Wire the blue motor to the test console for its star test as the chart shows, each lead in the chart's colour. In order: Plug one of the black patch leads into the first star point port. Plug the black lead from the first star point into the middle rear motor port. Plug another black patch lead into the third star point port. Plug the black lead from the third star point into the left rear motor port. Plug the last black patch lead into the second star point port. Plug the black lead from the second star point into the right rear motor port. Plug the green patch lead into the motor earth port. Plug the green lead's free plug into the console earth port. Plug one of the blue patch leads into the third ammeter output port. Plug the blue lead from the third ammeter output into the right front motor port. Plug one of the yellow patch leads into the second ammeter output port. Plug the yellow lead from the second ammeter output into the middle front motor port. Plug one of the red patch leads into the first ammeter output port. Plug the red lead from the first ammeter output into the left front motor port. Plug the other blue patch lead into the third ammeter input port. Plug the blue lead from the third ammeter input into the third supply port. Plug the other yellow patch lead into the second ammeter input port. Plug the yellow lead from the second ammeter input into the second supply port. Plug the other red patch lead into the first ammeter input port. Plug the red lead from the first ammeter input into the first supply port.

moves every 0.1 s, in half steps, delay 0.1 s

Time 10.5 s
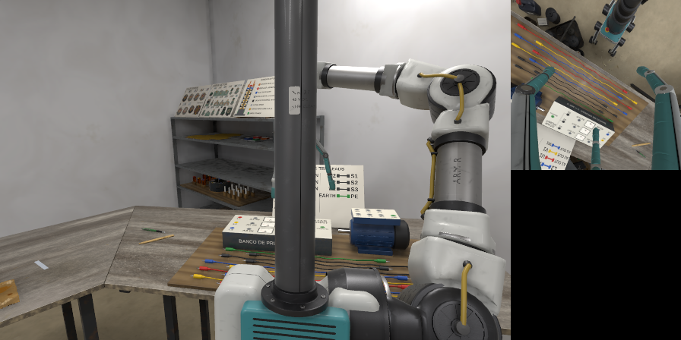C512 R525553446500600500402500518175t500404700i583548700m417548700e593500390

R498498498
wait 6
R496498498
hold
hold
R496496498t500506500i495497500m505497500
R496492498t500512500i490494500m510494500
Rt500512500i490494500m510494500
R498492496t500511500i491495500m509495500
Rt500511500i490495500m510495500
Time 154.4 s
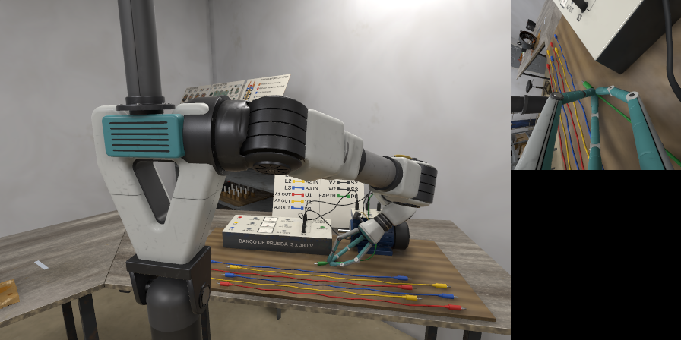C512 R563634489422562498562578502001t500494701i507502701m493502701e585545416

Rt500513495i486494494m515494494
Rt500521491i476488489m524488489
Rt500527488i469484484m531484484
R496494496t500523490i474486487m527486487
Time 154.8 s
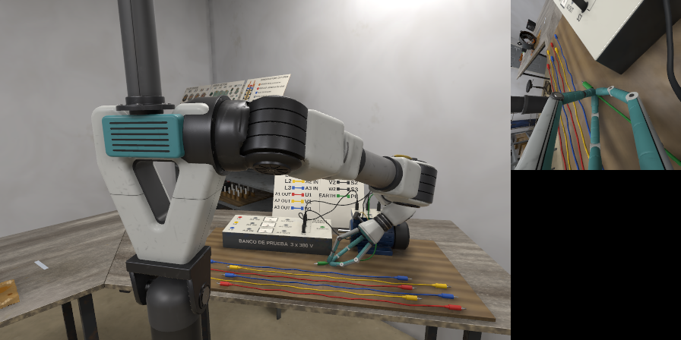C512 R562634489422562498562578502000t500495701i505502700m494501701e585545416

R496484496t500517493i481490491m519491491
R496468496t500511496i488494495m512494495
R498448498t500512496i488493495m513494495
R498424498i486492494m515493494
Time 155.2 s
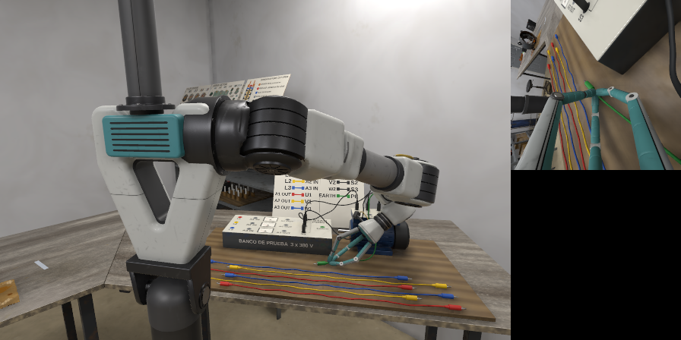C512 R562631489422563498563578502000t500496700i505503700m494502701e587543414

R498410498t500513495i485491493m516492493e526458477
R496424498t500514494i483490492m517491492e520462484
R496452498t500515493i482489491m519490491
Rt500516493i481488490m520489490
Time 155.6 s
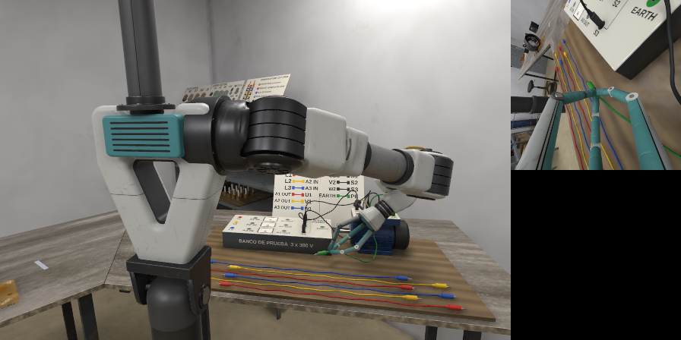C512 R562620489422563498563578502000t500497700i504503700m495503701e591537410

Rt500517493i479487490m521488490
Rt500518493i478487489m523487489
Rt500519492i477486488m524487488
Rt500520491i475485487m525486487
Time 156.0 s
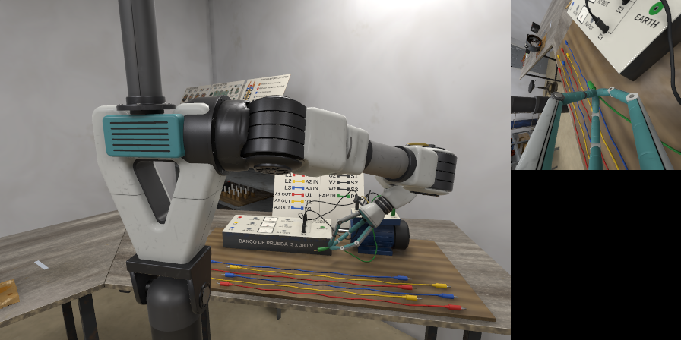C512 R562619489422563498563578502000t500497700i504503700m495503701e591537410

Rt500521491i474484486m527485486
Rt500522490i473484485m528484485
R498492498502498498500t500523490i472483485m529484485
R496472504506492496500t500524489i470482483m530483483
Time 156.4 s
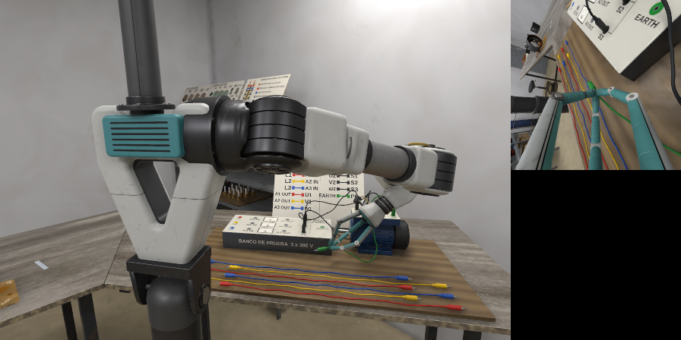C512 R562619489422563498562578502000t500497700i504503700m495503701e591537410

R496450510512486492500t500525488i469481482m532482482
R496434520520478486500t500526488i468481482
R499430528526472481500t500527487i467480480m534481480
R499432532530468479500t500528487i465479480m535480480
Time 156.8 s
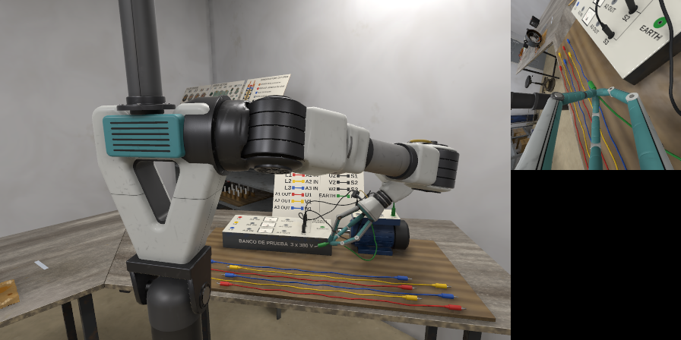C512 R563612491426567496566573515000t500497700i504503700m495503701e592533410

R499436536532466479500t500529486i464479479m536479479
R499440536532464479500t500530485i463478477m537479477
R499442536532464479500t500531484i462477476m539478476
R501444536532464479500t500532484i461477476m540477475
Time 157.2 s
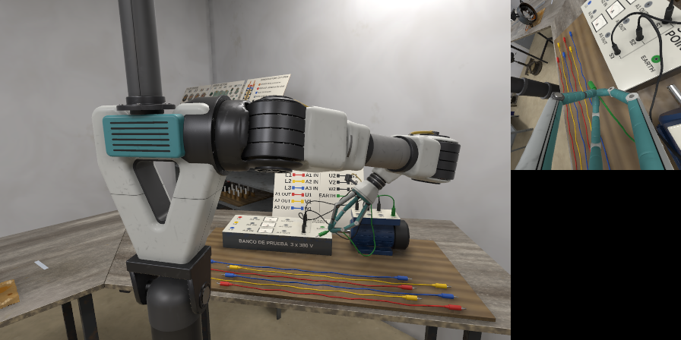C512 R564604496434575495569563536000t500497700i504503700m495503700e592529412

R501446536532464479500
R501448534532464479500
R501452532532464479500e498472510
R503454530532466479500
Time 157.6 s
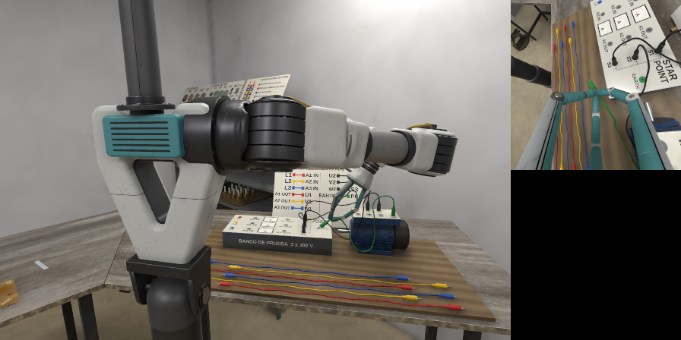C512 R565596502444582497566547559000t500497700i504503700m495503700e591525414

R503456528532466479500
R505456526532466479500
R505458524532464479500
R504460522532464479500
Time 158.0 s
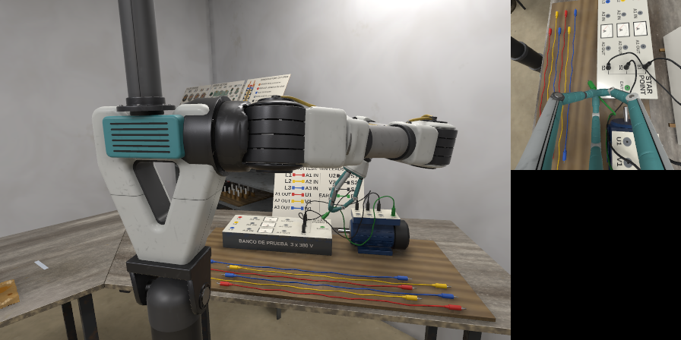C512 R566590507453588502557529577000t500497700i504503700m495503700e592521414

R504462522534464479500
R504464522534464479500
R506466520532464479500
R506470520532466479500
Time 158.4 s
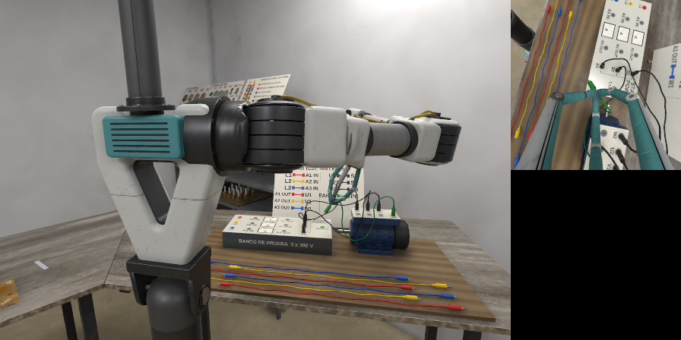C512 R568585512462592509542508590000t500497700i504503700m495503700e593520412

R506474520532466479500
R502480522532466479500
R500486522532464479500
R495494524532464479500
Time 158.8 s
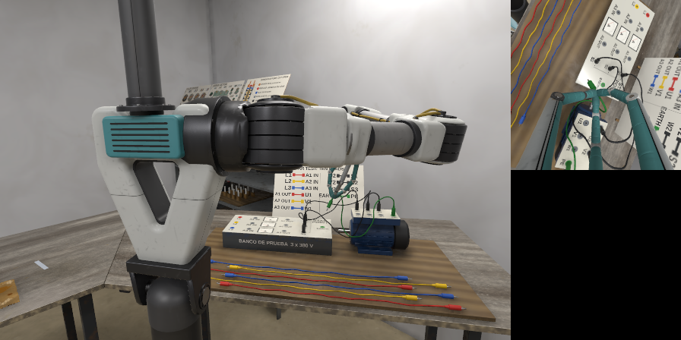C512 R570582516470594519525489596000t500497700i504503700m495503700e594519410

R491500524532464479500
R487508524534466479500
R482514522534466479500
R478520518534466479500e509512472
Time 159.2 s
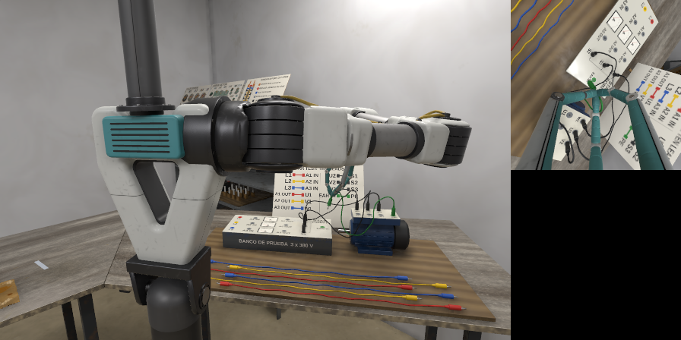C512 R570582521476592530504470595000t500497700i504504700m495503700e595521407

R476528515532464479500
R476532511532464479500
R476540509532466479500
R476550509528470481500
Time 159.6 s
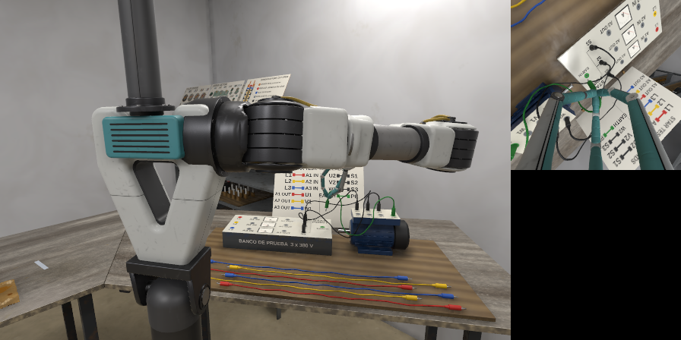C512 R567587524479589541482455588000t500497700i504504700m495503700e596524403

R478554510524474485500
R482558512516482492500
R486554514
R490538510
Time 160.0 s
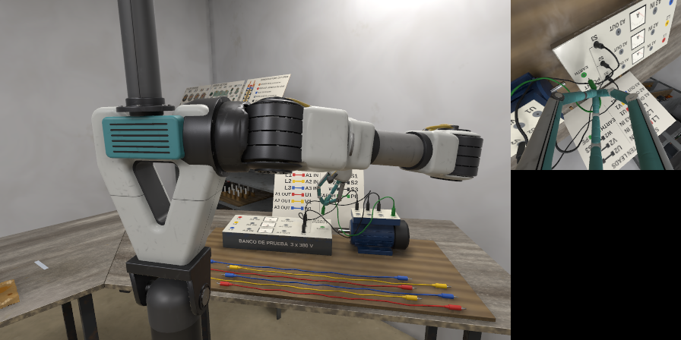C512 R564596527480585549466447578000t500497699i503504700m495503700e596528401

hold
hold
hold
hold
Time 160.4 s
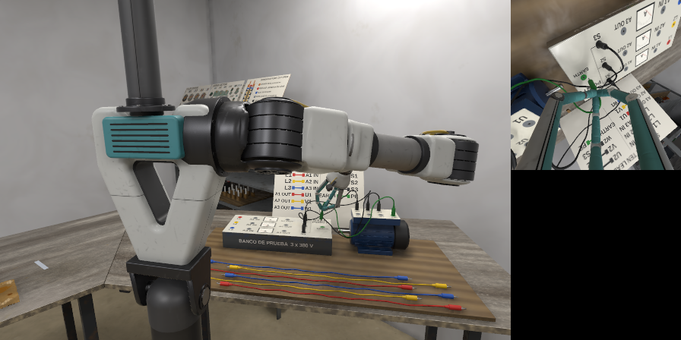C512 R563599528479585549466447577000t500497699i503504700m495503700e596529402

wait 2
R504504494
R510510492
R512514492
R508514496
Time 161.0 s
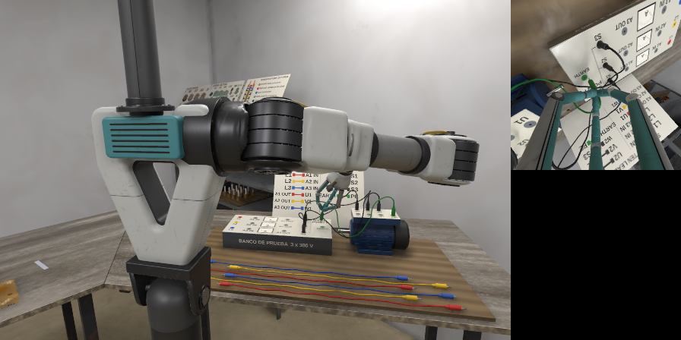C512 R565600527480585549466447578000t500497699i503504700m495503700e596530401

R502512500
R498512506
R498512508
R498512508
